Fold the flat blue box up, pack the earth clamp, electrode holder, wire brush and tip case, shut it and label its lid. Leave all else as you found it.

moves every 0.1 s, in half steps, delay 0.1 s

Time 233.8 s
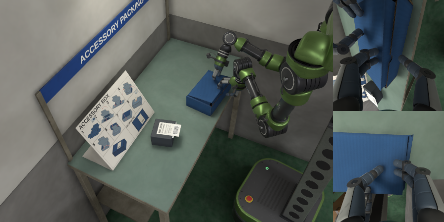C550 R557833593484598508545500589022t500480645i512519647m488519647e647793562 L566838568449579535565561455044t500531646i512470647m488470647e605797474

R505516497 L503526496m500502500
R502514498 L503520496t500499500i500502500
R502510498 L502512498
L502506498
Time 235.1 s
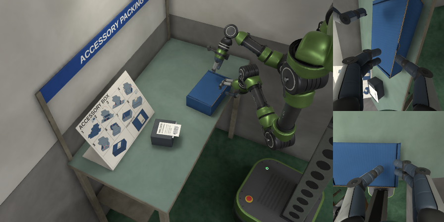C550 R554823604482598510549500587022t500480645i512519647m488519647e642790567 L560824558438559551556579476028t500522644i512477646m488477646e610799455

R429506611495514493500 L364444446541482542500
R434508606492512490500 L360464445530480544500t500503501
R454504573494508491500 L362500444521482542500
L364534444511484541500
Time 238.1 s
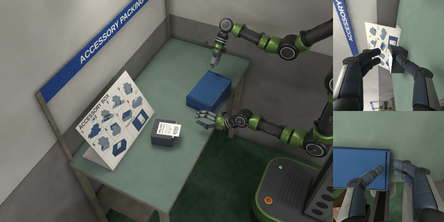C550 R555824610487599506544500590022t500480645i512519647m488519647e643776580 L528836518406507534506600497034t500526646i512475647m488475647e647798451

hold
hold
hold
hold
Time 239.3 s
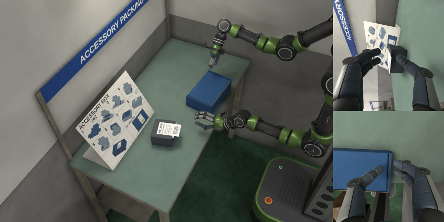C550 R553825609488599506544500590022t500480645i512519647m488519647e643776580 L526836518406507534507600497034t500526646i512475647m488475647e647798451

L431516414500476500500
L421534434500480500500
L440532464
L468518484
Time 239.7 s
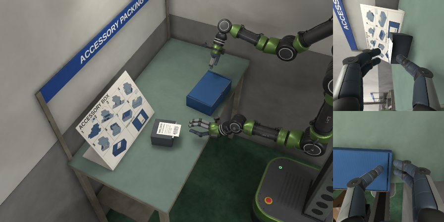C550 R553825609488599506544500590022t500480645i512519647m488519647e643777579 L515840505403507522506600499034t500526646i512475647m488475647e642799454

L493504495
L502498498
R504498499
hold
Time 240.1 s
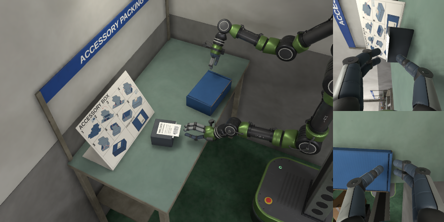C550 R553825609488599506544500590022t500480645i512519647m488519647e644777579 L512841503402507521506600499034t500526646i512475647m488475647e641798454

hold
hold
hold
R502498498
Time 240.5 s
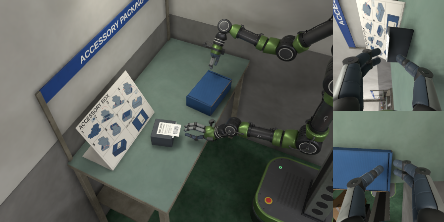C550 R553825609488599506544500590022t500480645i512519647m488519647e643777579 L512841503402507521507600499034t500526646i512475647m488475647e641798454

hold
hold
L487498502t500495500i500505500m500505500
L473500505
L462498509t500495500i500505500m500505500
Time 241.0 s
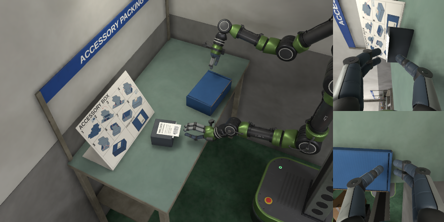C550 R553825609488599506544500590022t500480645i512519647m488519647e644777579 L510841504402507521506600499027t500522646i512478647m488478647e639798455

L460498509t500495500i500505500m500505500
L460498509t500495500i500505500m500505500
L462498507t500495500i500505500m500505500
R502498498 L475498505t500495500i500505500m500505500
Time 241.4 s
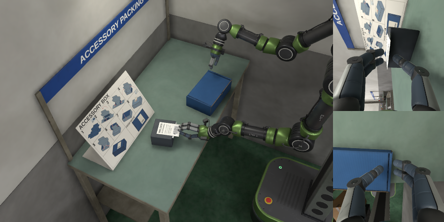C550 R553825609488599506544500590022t500480645i512519647m488519647e644777579 L503841505402506521506600499016t500517646i512483647m488484647e632798458

Lt500495500i500505500m500505500
Lt500495500i500505500m500505500
Lt500495500i500505500m500506500
Lt500495500i500505500m500506500
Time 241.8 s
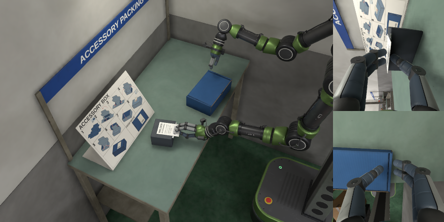C550 R553825609488599506544500590022t500480645i512519647m488519647e644777579 L501841506402507521506600499005t500511646i512489647m488489647e631797459

Lt500495500i500505500m500506500
Lt500496500i500505500m500505500
Lt500494497i500504498m500505498
Lt500484491i500511494m500513493
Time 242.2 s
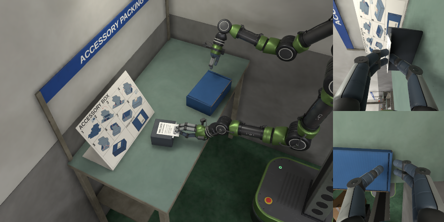C550 R553825609488599506544500590022t500480645i512519647m488519647e643777579 L501841506402507521506600499000t500508646i512493647m488493648e631797459

Lt500475483i500519489m500520488
Lt500474483i500520489m500522488
Li500521489m500522488
L515496495
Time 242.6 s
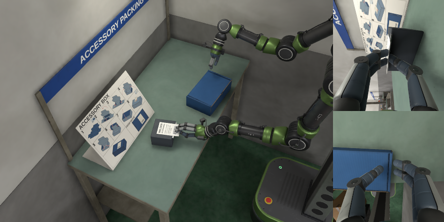C550 R553825609488599506544500590022t500480645i512519647m488519647e643777579 L501841506402506521506600499000t500505644i512494646m488494646e630797459

L528494493
L543492490
L551486489
L555480488t500478487i500523487m500524486
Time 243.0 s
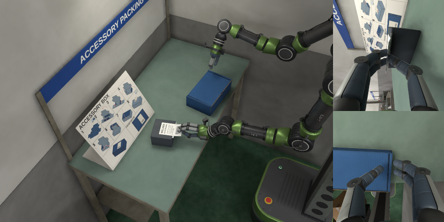C550 R553825609488599506544500590022t500480645i512519647m488519647e644777579 L507840505402507521507600499000t500503643i512493647m488493647e636798457

L557474486
L560464485
L562450485t500477486i500522488m500523487
L549424489
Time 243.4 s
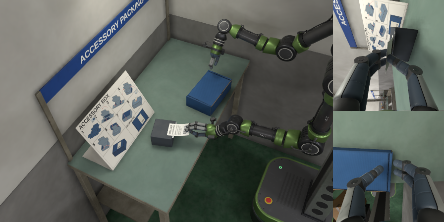C550 R553825609488599506544500590022t500480645i512519647m488519647e643777579 L516835503402507521507600499000t500504643i512493647m488493647e646799452

L534412492
L519430495
hold
hold
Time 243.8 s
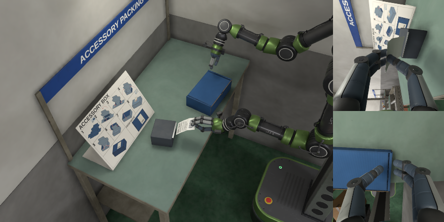C550 R553825609488599506544500590022t500480645i512519647m488519647e643777579 L521823502402507521507600499000t500504643i512493647m488493647e650798449

hold
hold
hold
hold
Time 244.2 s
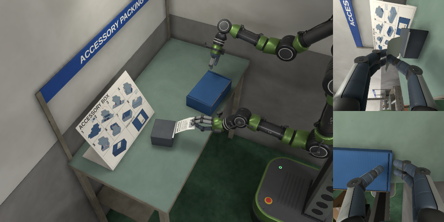C550 R553825609488599506544500590022t500480645i512519647m488519647e643777579 L521823502402507521507600499000t500504643i512493647m488493647e650798449

hold
L500498498
hold
hold
L502498498
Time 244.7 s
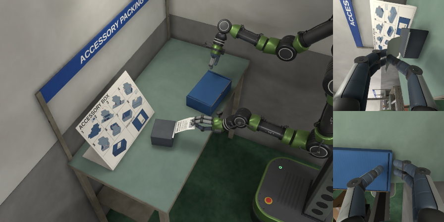C550 R553825609488599506544500590022t500480645i512519647m488519647e643777579 L521823501402507521507600499000t500504643i512493647m488493647e650798449

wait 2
L526482546502508502500
L550468593504518503500
R504498499500502502500 L568456629505524505500
L572454638505526505500
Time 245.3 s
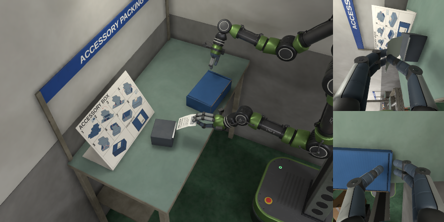C550 R553825609488599506544500590022t500480645i512519647m488519647e644777579 L525819511404505527505600499000t500504643i512493647m488493647e650798448

L574458640506526503500
R502498500500500500500 L576466640504526501500
L575480642502524500500
R500498498 L575494644500524498500
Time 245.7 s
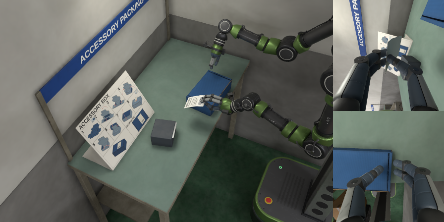C550 R554825609487599506545500589022t500480645i512519647m488519647e644777579 L538813536409503540504600501000t500504643i512493647m488493647e646798450

L575510644496522497500
L575520642495522495500
L574528640493520495500
L568532629491516494500
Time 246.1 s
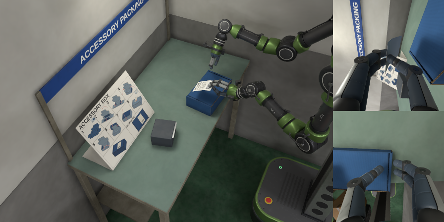C550 R553825609488599506545500589022t500480645i512519647m488519647e644777579 L550815561414505551506600499000t500504643i512493647m488493647e640798460

L550542593493512495500
L531550553494506497500
L513540519
L505520505
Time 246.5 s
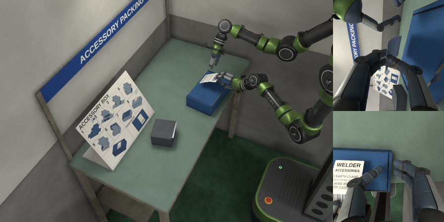C550 R554825609487599506545500589022t500480645i512519647m488519647e644777579 L558823577418510556508600495000t500504643i512493647m488493647e637797467

hold
hold
hold
hold
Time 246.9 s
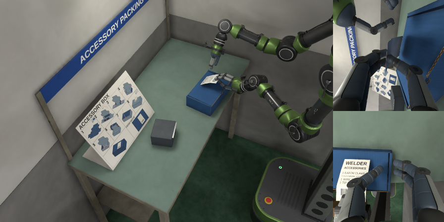C550 R554825609488599506545500589022t500480645i512519647m488519647e644777579 L558824577418510556508600494000t500504643i512493647m488493647e637797468

hold
hold
hold
hold
L500500498
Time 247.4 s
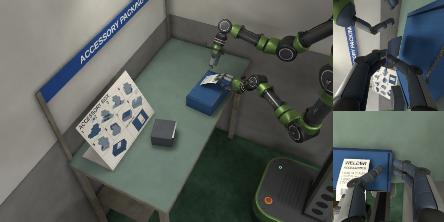C550 R554825609487599506545500589022t500480645i512519647m488519647e644777579 L558824577418510556508600494000t500504643i512493647m488493647e637797468

L500508498498500498500
R501498494 L500516498497500495500
R490502476 L501516496492500488500
R480506456 L503514496487500481500
R471510440 L505510497482500474500
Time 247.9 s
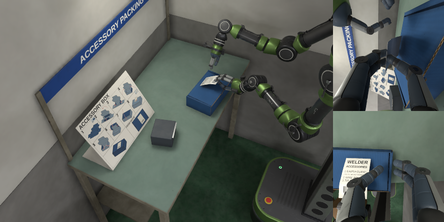C550 R553825607487599506545500589022t500480645i512519647m488519647e643777578 L558827577418515556512599491000t500504643i512493647m488493647e636797469

R469512435 L505510497478500467500
R468514433 L505510495474500465500
R469518435 L505510495472500462500
R473526438 L507510495476500465500
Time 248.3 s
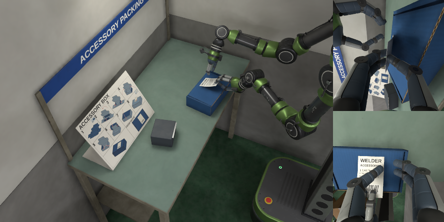C550 R547827596488599506545500589022t500480645i512519647m488519647e641777573 L559829576423537552530593479000t500504643i512493647m488493647e633796474

R478532443 L507510497479500470500
R487534459 L505506497486500479500
R494532477
R500526490
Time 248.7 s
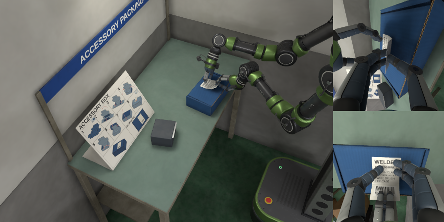C550 R543833587488599506545500589022t500480645i512519647m488519647e640777570 L559832576431555547545584469000t500504643i512493647m488493647e630794479

R501522496
R502518498
R502520498m500501500
R502520498m500501501
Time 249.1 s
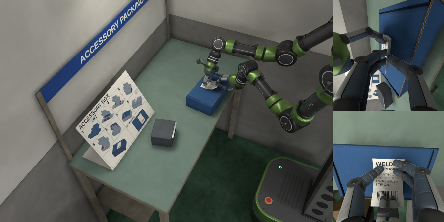C550 R543836587487599506545500589021t500480645i512519647m488518646e640777570 L560831576432556547546583468000t500504643i512493647m488493647e630794479

hold
Rm500501502
hold
Rt500499501
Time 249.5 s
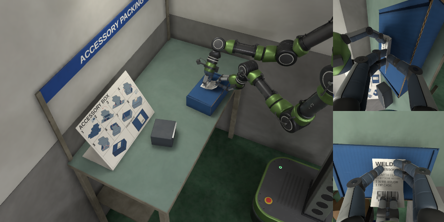C550 R543836587488599506545500589021t500481645i512519647m488519645e639776570 L560832576431556547546583468000t500504643i512493647m488493647e630794479

Rm500501503
Lt500488494i500512495m500512495
Rt500498501 Lt500499500i500501500m500501500
Rm500502503 Lt500501500i500499500m500499500
Lt500503500i500497500m500497500
Lt500504499i500497499m500497499
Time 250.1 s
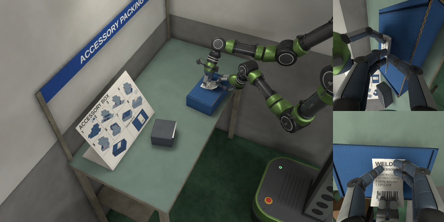C550 R543836587488599506545500589021t500480646i512519647m488518646e639776570 L560831576431556547546583468000t500506644i512491647m488491648e630794479

Rm500503503 Lt500509500i500492499m500492499
Lt500515501i500491499m500490499
Lt500516502m500492500
Rm500504504 Lt500513501i500496500
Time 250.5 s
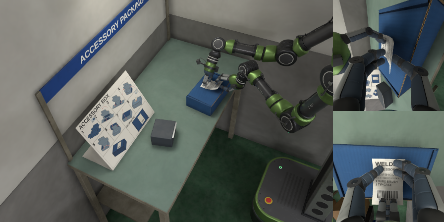C550 R543836587488599506545500589021t500480646i512519647m488518646e639776570 L560831576432556547546583468020t500519644i512483646m488483646e630794479

Lt500509501
Rt500498500 Lt500505501
Rm500505504 Lt500502501
Lt500499501
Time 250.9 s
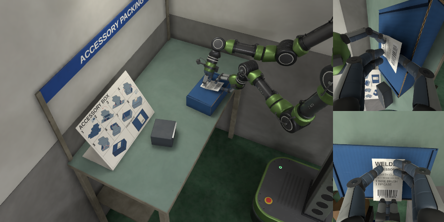C550 R543836587488599507545500589022t500479646i512519647m488518646e639776570 L560831576431556547546583468029t500528646i512482646m488481647e630794479

Rm500506504 Lt500497501
Rt500501500 Lt500496500
Lt500496500
Rm500506504 L500500498t500496499
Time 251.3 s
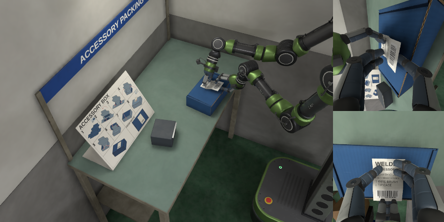C550 R543836587488599507545499589022t500479646i512519647m488518646e639776570 L560831576432556547546583468026t500524646i512482646m488481647e630794479

Rt500501500m500507504 L505502495t500496499
L510500492
L512500490t500498500
Rm500508504 L517498487t500498500
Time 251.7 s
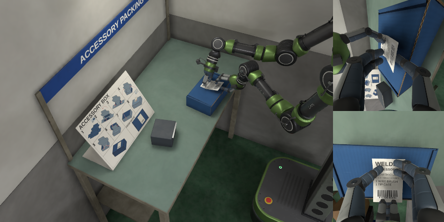C550 R543836587488599507545499589022t500480646i512519647m488518646e639776570 L560832575431555547546583469023t500521646i512482646m488481647e630794478

L521496484
L526494480
L528494479t500499498
Rm500510504 L529494477
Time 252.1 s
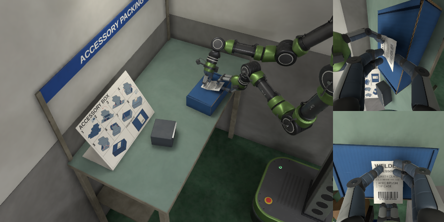C550 R543836586488599506545500589020t500480645i512519647m488516646e639776570 L563831574431555547545583469022t500520647i512482646m488481647e632795476

Rm500511504 L533494476
Rm500513504 L538490460t500499498
Rt500499500 L542484437
Rm500514505 L531476412
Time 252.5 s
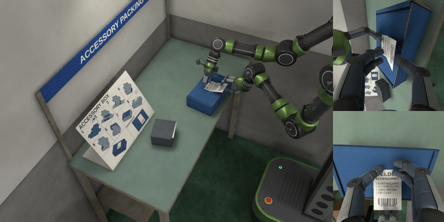C550 R543836587488599506545500589020t500480645i512519647m488516645e639776570 L569830568431556547546583469022t500520645i512482646m488481647e636797470

Rm500515505 L505474399
L479474394t500500501
Rm500516505 L467476392
L472480411
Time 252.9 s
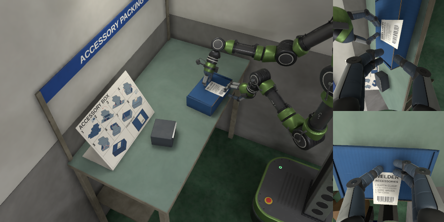C550 R543836586487599506545500589021t500480645i512519647m488517646e639776570 L568825550432556547546583468021t500520645i512482646m488481647e641798457

Rm500516505 L484488446
Rm500517505
hold
Rm500518505
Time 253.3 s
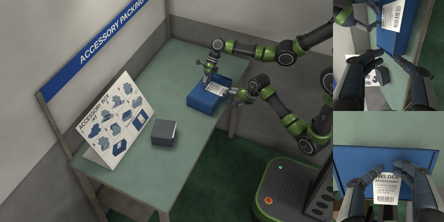C550 R543836586487599506545500589021t500480645i512519647m488517646e639776570 L566824543432556547546583468021t500520645i512482646m488481647e643799453

Rm500518506
Rm500519506 L500500500
hold
L508510514502500502500
Rm500520505 L524526537505502507500
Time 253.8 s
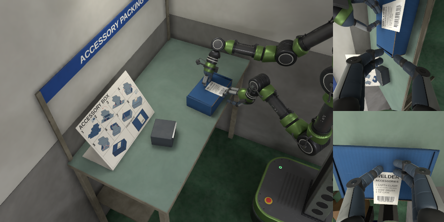C550 R542836586488599506545500589022t500480645i512519647m488517646e639776570 L566824543431555547546583469021t500520645i512482646m488481647e643799453

L538542558508502512500
Rm500520505 L546552570510504514500
Rm500521505 L542552571510504512500
L534548571508504512500
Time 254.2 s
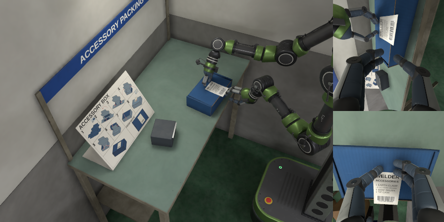C550 R542836586488599506545500589022t500480645i512519647m488518646e639776570 L572832554428548551539588472021t500520645i512482646m488481647e643799454

L515538564506502509500
Rm500522505 L494526554505502507500
L478512541
L472506529
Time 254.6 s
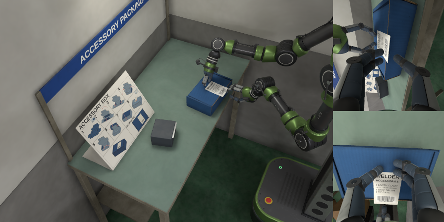C550 R542836586488599506545500589022t500480645i512519647m488518646e639776570 L572837564427543553534590475021t500520645i512482646m488481647e641798459

Rm500523505 L474502522502500500500
L474500518
L481500515
Rm500523505
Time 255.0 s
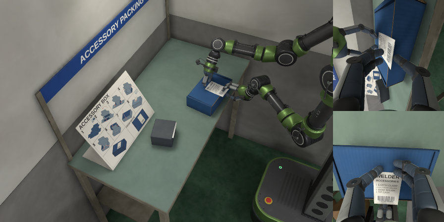C550 R542836586488599506545500589022t500480645i512519647m488518646e639776570 L568837567426542553534591476021t500520645i512482646m488481647e639798463

hold
Rm500524505
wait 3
Rm500525505
L499502504
hold
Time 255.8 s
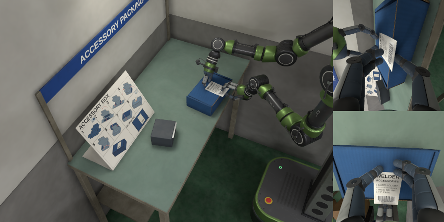C550 R542836586487599506545500589022t500480645i512519647m488518646e639776570 L567837567427542553534591476021t500520645i512482646m488481647e638798464

hold
hold
Rm500526505
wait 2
Lt500495500i500504500m500505500
Rm500526505
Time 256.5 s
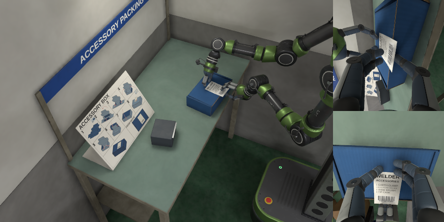C550 R542836586487599506545500589022t500480645i512519647m488518646e639776570 L567838568427542553534591476020t500519645i512482646m488482647e638798464

Lt500495500m500505500
Lt500495500i500504500m500505500
Rm500527505 Lt500495500i500504500m500505500
Lt500495500i500504500m500505500
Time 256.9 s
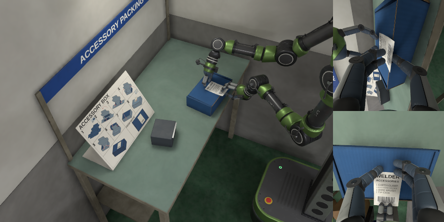C550 R542836586487599506545500589022t500480645i512519647m488518646e639776570 L567838568427542553534591476008t500512645i512487646m488488647e638798464

Lt500495500i500504500m500506500
Lt500495500i500504500m500506500
Lt500495500i500504501
Li500504500
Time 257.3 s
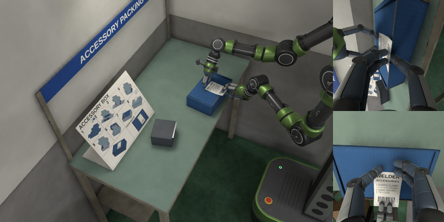C550 R542836586487599506545500589022t500480645i512519647m488519646e639776570 L567838567427542553534591475000t500509646i512491647m488493647e638798464

Rm500527505 Li500505500m500501499
Lt500487493i500507496m500510495
Lt500477487i500514492m500518491
Lt500470480i500520488m500524487
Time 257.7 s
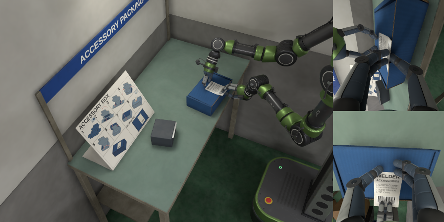C550 R542836586487599506545500589022t500480645i512519647m488519647e639776570 L567838567427542553535591475000t500508646i512494646m488494647e638798464

L499496504t500471481
L499494504
L500494502t500473483
L500494502
